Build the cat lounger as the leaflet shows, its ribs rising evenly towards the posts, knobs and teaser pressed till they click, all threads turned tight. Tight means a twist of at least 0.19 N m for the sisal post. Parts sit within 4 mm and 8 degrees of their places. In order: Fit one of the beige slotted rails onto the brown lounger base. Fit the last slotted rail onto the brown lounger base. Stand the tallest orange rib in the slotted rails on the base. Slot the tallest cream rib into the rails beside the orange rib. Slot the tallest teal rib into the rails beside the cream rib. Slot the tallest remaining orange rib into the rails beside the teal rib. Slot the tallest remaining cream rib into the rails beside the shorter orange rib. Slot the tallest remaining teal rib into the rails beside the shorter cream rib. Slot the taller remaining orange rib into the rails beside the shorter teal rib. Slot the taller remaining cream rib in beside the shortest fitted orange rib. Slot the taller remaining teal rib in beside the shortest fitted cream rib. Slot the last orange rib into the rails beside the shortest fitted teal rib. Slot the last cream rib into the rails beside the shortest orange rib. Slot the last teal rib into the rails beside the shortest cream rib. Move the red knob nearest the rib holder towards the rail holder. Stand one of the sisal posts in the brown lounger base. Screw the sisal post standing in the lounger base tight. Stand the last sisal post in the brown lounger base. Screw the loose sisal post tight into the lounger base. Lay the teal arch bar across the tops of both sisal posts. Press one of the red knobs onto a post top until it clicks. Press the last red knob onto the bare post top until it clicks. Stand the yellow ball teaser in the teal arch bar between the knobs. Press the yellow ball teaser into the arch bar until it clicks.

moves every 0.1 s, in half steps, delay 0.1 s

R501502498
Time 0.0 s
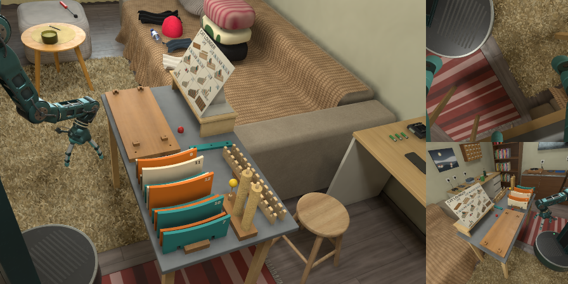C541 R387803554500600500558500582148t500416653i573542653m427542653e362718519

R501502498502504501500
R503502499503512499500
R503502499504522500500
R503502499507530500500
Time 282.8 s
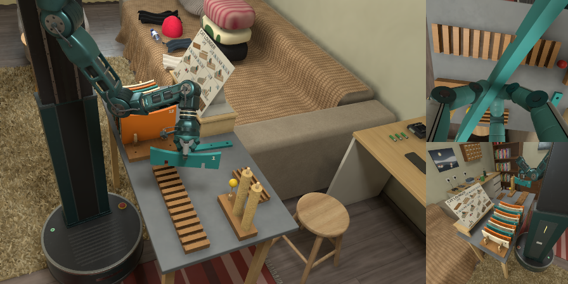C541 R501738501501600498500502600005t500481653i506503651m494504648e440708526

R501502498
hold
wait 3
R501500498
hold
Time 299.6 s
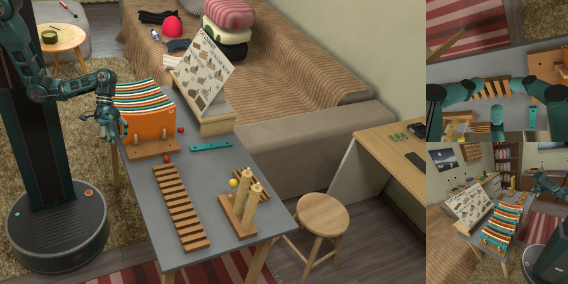C541 R433756533526596496532496595039t500472652i524514652m476514653e361719550

B574507587
B574507586
B574507585
B571507581
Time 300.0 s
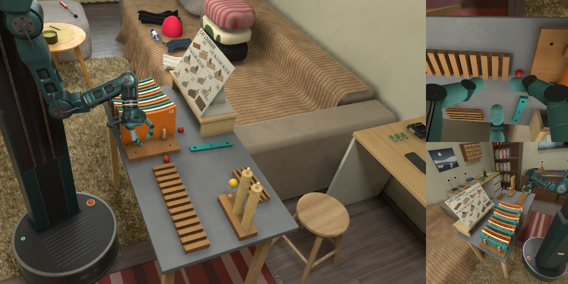C541 R458756536526596502507496600039t500472652i524514652m476514653e381719532

B569506578
B568506576
B563505569
B558505564
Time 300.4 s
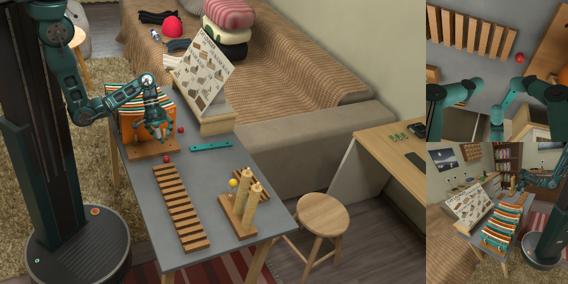C541 R478755541525596509484495599039t500472652i524514652m476514653e405719520

B552504560
B546504553
B541503546
R529518514 B536503539
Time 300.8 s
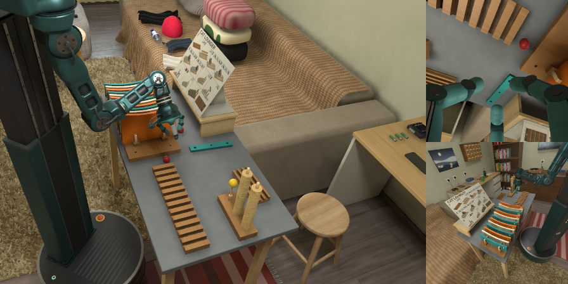C541 R490753548525596514466495594039t500472652i524514652m476514653e430718520

B529502530
R497508505 B523502525
B516501514
R460484477 B508501506
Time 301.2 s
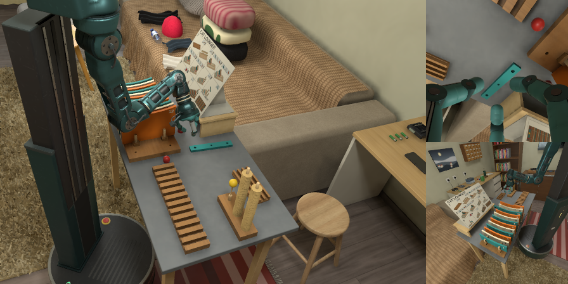C541 R507758559520597514456496590039t500472652i524514652m476514653e440718518

B501501507
B498501520
B498501538
R523510509 B499501544
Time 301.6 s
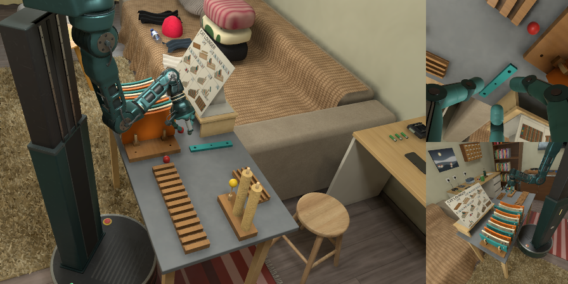C541 R500754557522596516454496589039t500472652i524514652m476514653e440719515

B500501535
hold
hold
R492498490
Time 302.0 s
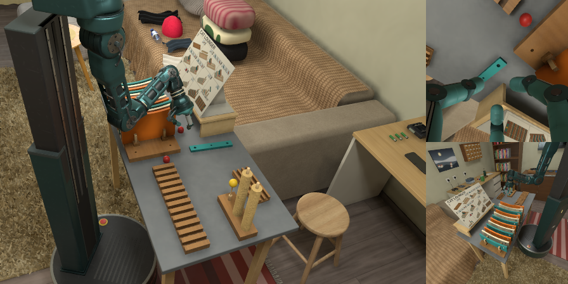C541 R499756567519597517446496584039t500472652i524514652m476514653e440719520

hold
hold
hold
hold
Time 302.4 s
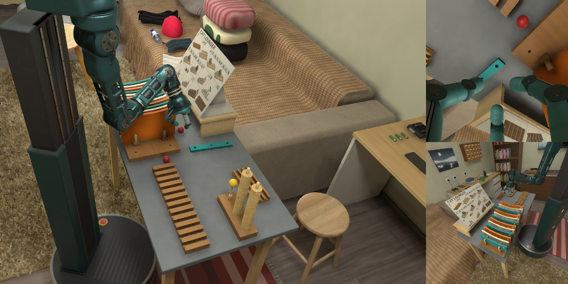C541 R497755566520596518446496584039t500472652i524514652m476514653e439719519

hold
hold
hold
R497514498499502502500 B500500500
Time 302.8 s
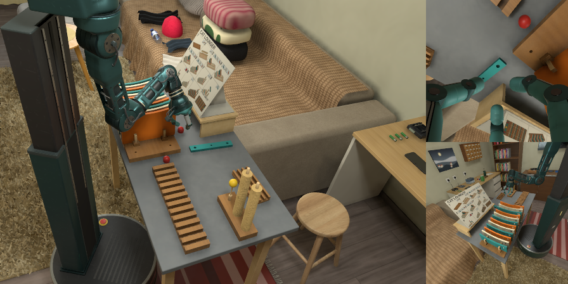C541 R497755566520596518446496584039t500472652i524514652m476514653e440719519

R494530494497502505500
R487550487494504510500
R479566485490506513500
R469580486485510517500
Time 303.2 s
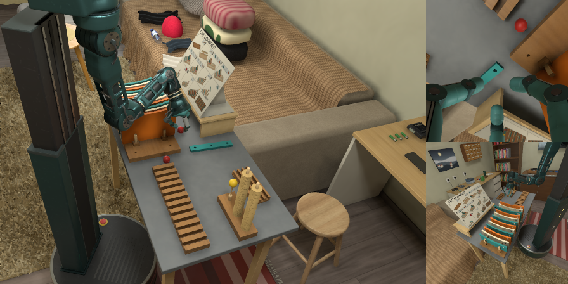C541 R495761566517597515448496585039t500472652i524514652m476514653e439719519

R463590492483510520500
R463594497483512520500
R463594497484512519500
R465588496486510515500
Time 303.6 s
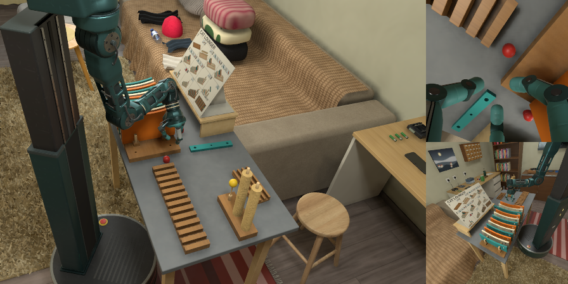C541 R488778564505600503455500589039t500472652i524514652m476514653e441718522

R471580494490508513500
R481560496492506509500
R490540497
R497522498
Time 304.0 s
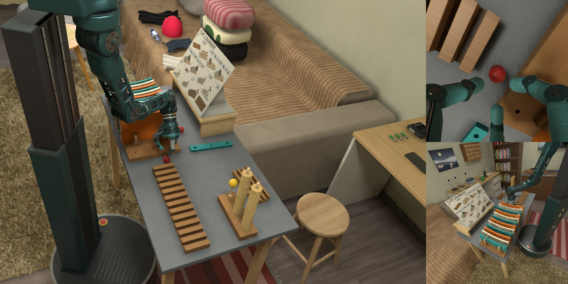C541 R481794563496600494460503592039t500472652i524514652m476514653e444716528

hold
hold
hold
hold
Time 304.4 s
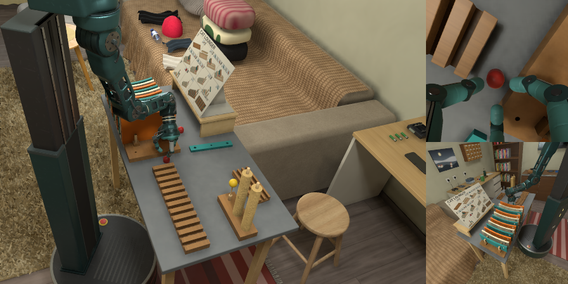C541 R480797563495600494460504592039t500472652i524514652m476514653e445716529

hold
hold
R502504497
hold
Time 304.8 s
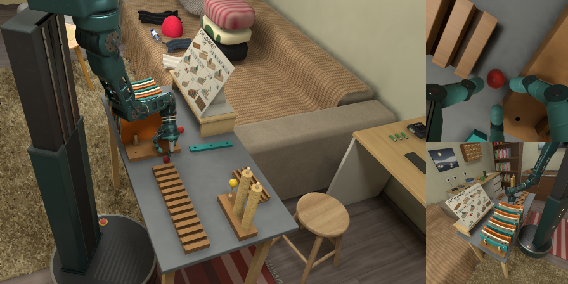C541 R480796563495600494460504592039t500472652i524514652m476514653e445716529

hold
hold
R504514498
R504528498499502502500
R504538498
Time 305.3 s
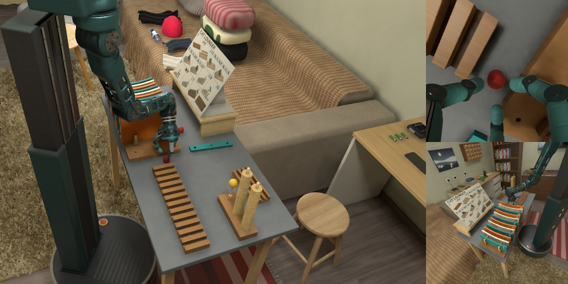C541 R480797562495600494460504592039t500472652i524514652m476514653e445716529

R503540499
R503536499
R503528499
R501518498
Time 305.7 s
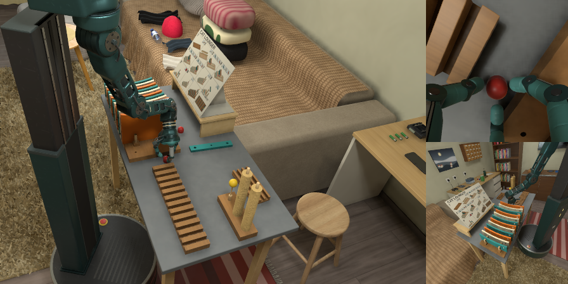C541 R481805562494600493461504592039t500472652i524514652m476514653e448714534

hold
hold
R503502499t500502500i498499500m503498500
Rt500504500i496498500m505497500
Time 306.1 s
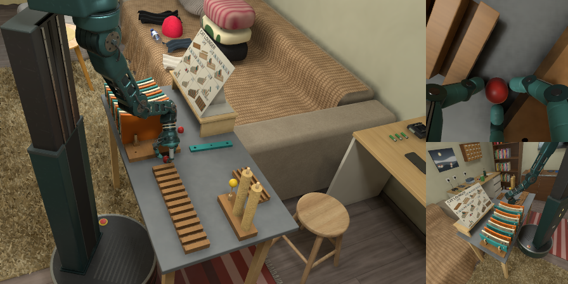C541 R481807562494600493461504592039t500472652i524514652m476514653e449713536

Ri496498500
Rt500504501i496498500m505497500
Rt500504501i496498500m505497500
Rt500505500i496498500m505497500
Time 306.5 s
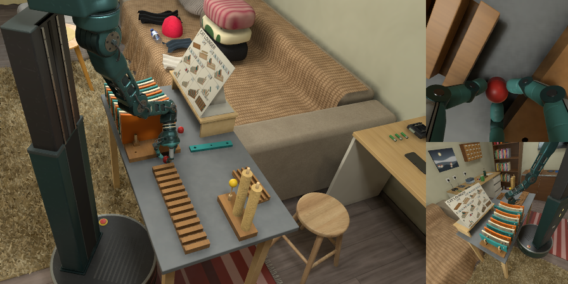C541 R481806562494600493461504592028t500477653i520511653m481511653e449713536

Rt500503498i497498498m504498498
Rt500508496i491495495m510494494
Rt500512494i485491492m516491491
Rt500513494i484491491m517490490
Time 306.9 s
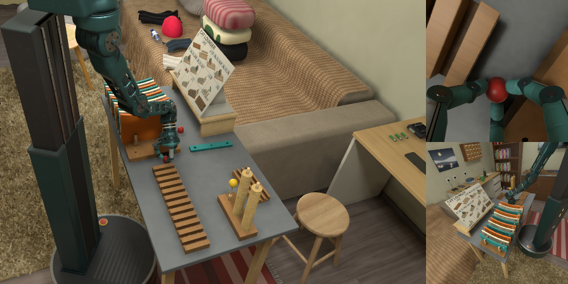C541 R481806562494600493461504592025t500478652i519511652m483510652e449713536

Ri484491492m516491491
hold
hold
R501488498
R501474498
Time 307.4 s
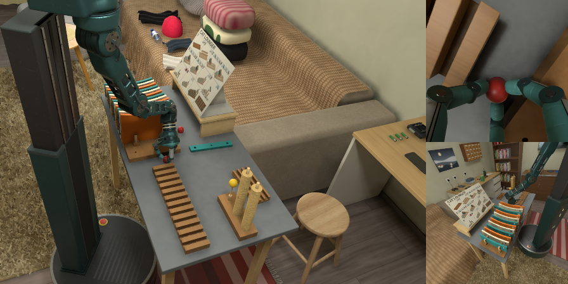C541 R481806562494600493461504592024t500479652i518510652m483510652e449713536

R501466498
R504464498502498501500
R511464497502494501500
R519464495500488500500
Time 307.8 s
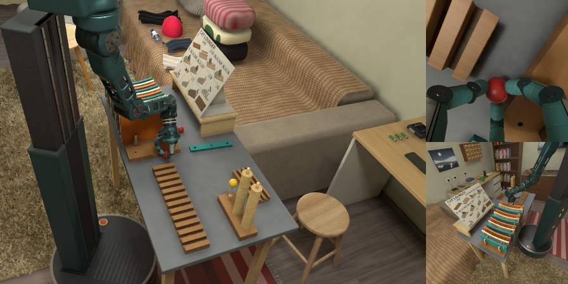C541 R481798562494600494460503592024t500479652i518510652m483510652e446715531

R533458496501480498500
R542454495503472499500
R551460493503466499500
R553472489500464500500
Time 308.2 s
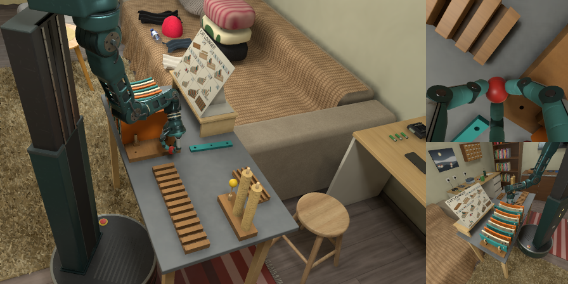C541 R488789562496600495446502584024t500479652i518510652m483510652e445717527

R553486489500464500500
R552498491500464500500
R552514491501464498500
R553526492501464498500
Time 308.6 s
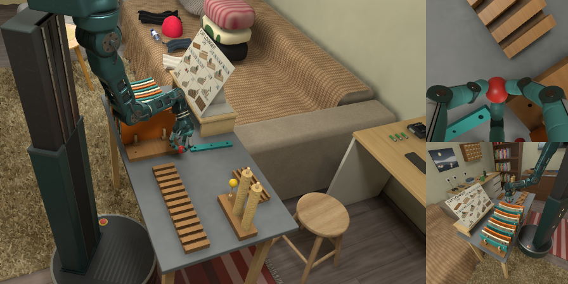C541 R498786560497600493426502567024t500479652i518510652m483510652e446717525

R552538494500466500500
R547546495500470500500
R536542498503480499500
R523532497503488499500
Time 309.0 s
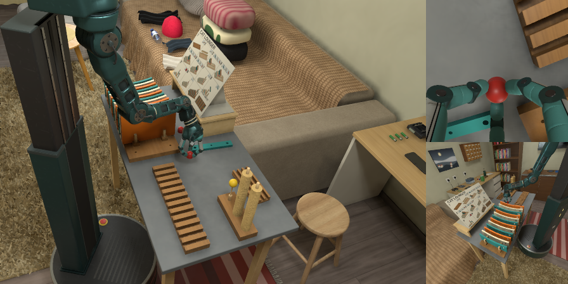C541 R508794559498600493413502549024t500479652i518510652m483510652e450715527

R513518498501494498500
hold
hold
hold
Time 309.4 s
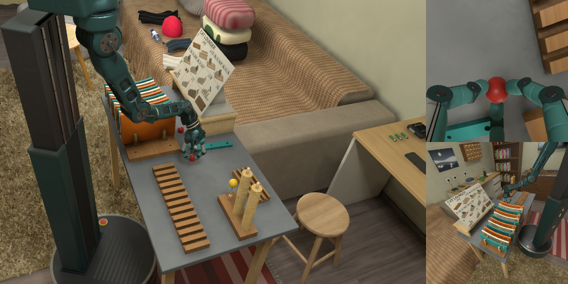C541 R510797559498600493411502545024t500479652i518510652m483510652e452715528

R501514498
R499524497503500499500
R501534498
R501540498
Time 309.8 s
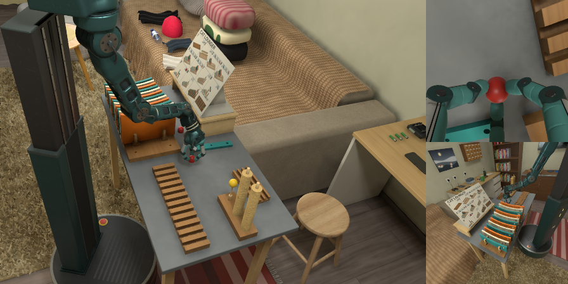C541 R510800559499600494411502545024t500479652i518510652m483510652e453715528

R503534499
R501526498
R503518499
R501516498
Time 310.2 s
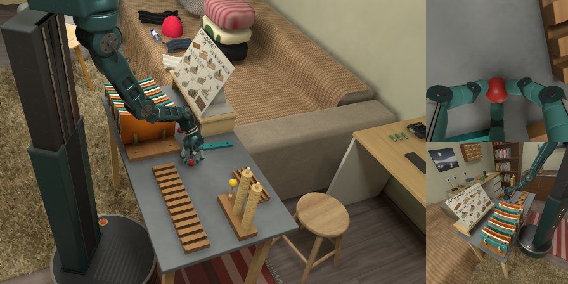C541 R510805559499600494411502545024t500479652i518510652m483510652e455713531

R503510499
R503506499
Rt500510496i487492494m514492493
Rt500508497i490493496m511494495
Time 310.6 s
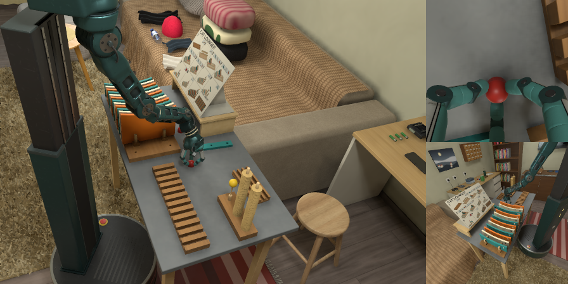C541 R510807559499600494411502545024t500479652i518510652m483510652e457712532

Ri490493495
Ri489493495
R503506499i489493495
R503508499
Rt500509496i489492494m512493493
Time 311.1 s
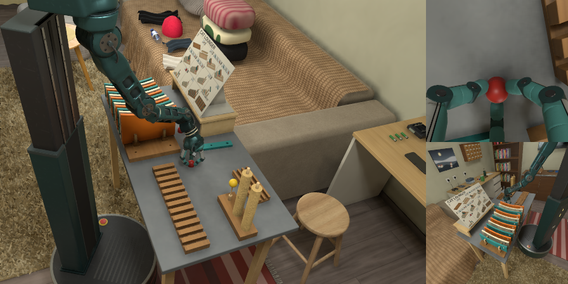C541 R510807559499600494411502545025t500479652i518511652m483510652e457712532

Rt500511496i487492494m514492493
Rt500512495i485491493m515491492
Ri485490492m516491491
Rt500506497i492495496m508495496
Rt500499500i499500500m500500501
Ri501500500m499501500
Rt500499500i501501500m499501500
Rt500498500i502501500m498501499
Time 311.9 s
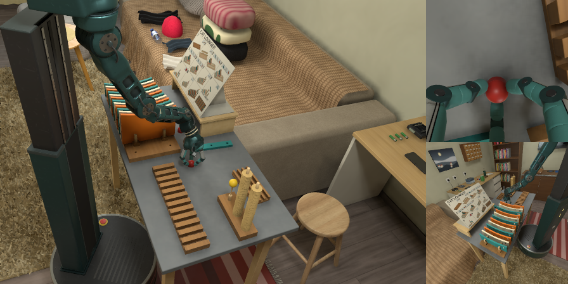C541 R510807559499600494411502545027t500477652i519511652m482510653e457712532

Rt500497500i502501500m498501500
Rt500492500i506504500m492505500
Rt500494500i505503500m493504500
Rt500497500
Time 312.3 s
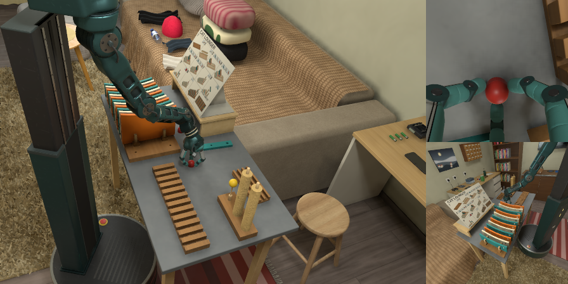C541 R510807559499600494411502545035t500473652i522513652m479512652e457712532

hold
R503496499
R503480499
R502468497t500494500i505503500m495503500
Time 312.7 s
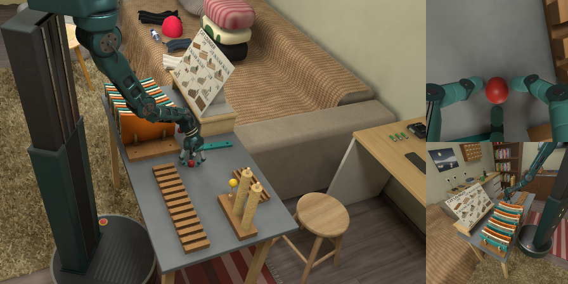C541 R510807559499600494411502545044t500470652i526515652m474515652e457712532

R504464493
R513458482499502502500
R524448470500506500500i502501500
R535436456500508500500
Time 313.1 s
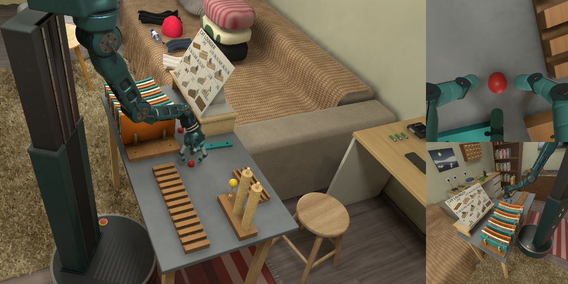C541 R511798558499600494411502546054t500464652i530518652m469518652e452715527

R541428445500508500500
R547422440500508500500
R548422438498508499500
R546422437498510499500
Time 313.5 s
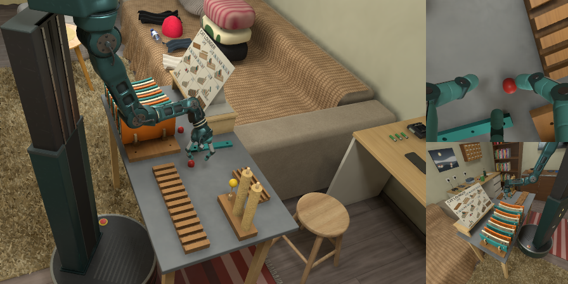C541 R518783548499600495414502551055t500464652i531518652m469518652e451716521

R546422437498510499500
R548422438500510500500
R549422436500508500500
R548424433498508499500
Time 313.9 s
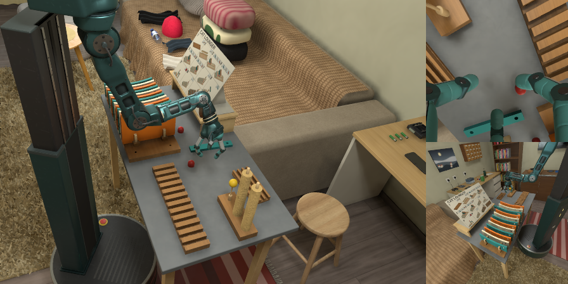C541 R528766535499600495418503557055t500464652i531518652m469518652e455716518

R548426433498510499500
R547426432500510500500
R548426431501510498500
R549428429501508498500
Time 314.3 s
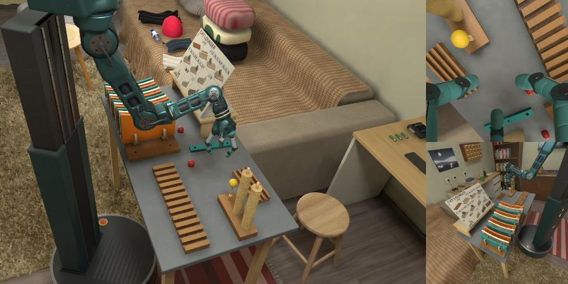C541 R537750522499600495422503562055t500464652i531518652m469518652e464713516

R550430427500508500500
R547434423502508501500
R548438419503510499500
R549448413503512499500
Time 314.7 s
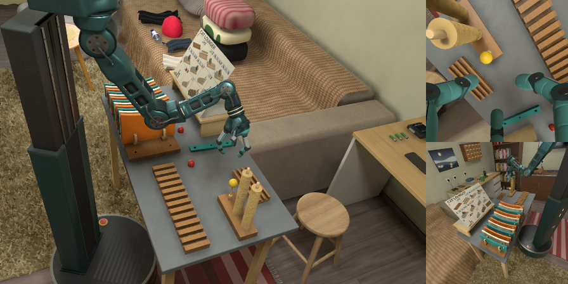C541 R547735507500600496425503567055t500464652i531518652m469518652e475707512

R551458409501518498500
R555476407501522498500
R558494404503522499500
R554514409503520499500
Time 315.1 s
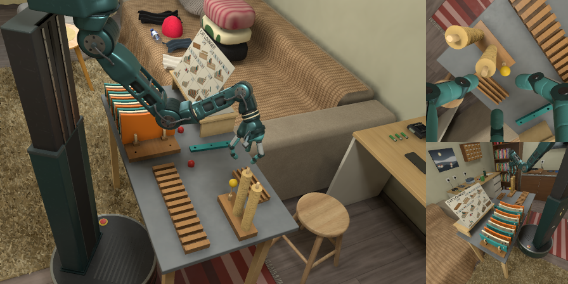C541 R557726489500600498434502575055t500464652i531518652m469518652e487699505

R547530416503518499500
R534540439501514498500
R520540466501508498500
R508532486
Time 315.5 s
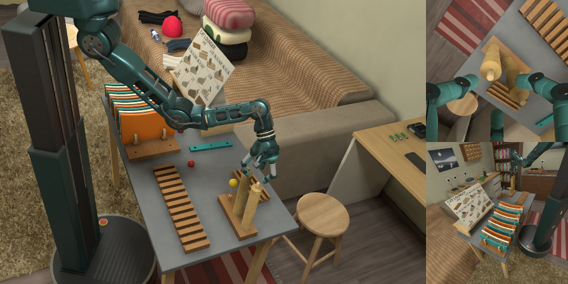C541 R566730472499600500444499583055t500464652i531518652m469518652e494691497

R503518495
hold
hold
hold
